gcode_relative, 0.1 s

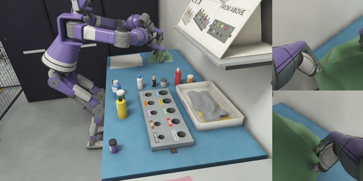R 630 -88 15, 0 0 -100, 99 -15 0, 26, tips 15 16 125, 21 64 126, 4 51 126, -13 49 122. L 652 80 87, 1 0 -100, -100 3 -1, 0, tips 13 -38 124, 17 -51 125, 4 -49 124, -12 -47 122. Base. Camera 356 -1449 597, 4 85 -52, 99 -10 -8

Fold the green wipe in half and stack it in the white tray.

T1 G91 G1 X0.0 Y0.0 Z0.0 A0.0 B0.0 C0.0 S15.0
T1 M100 (thumb) 0.5 9.0 -1.0
T1 M100 (index) -0.9 -4.0 -1.0
T1 M100 (middle) 0.0 1.1 -1.2
T1 M100 (ring) 0.0 1.6 0.0
T2 G91 G1 X0.0 Y0.0 Z0.0 A0.0 B0.0 C0.0 S0.6
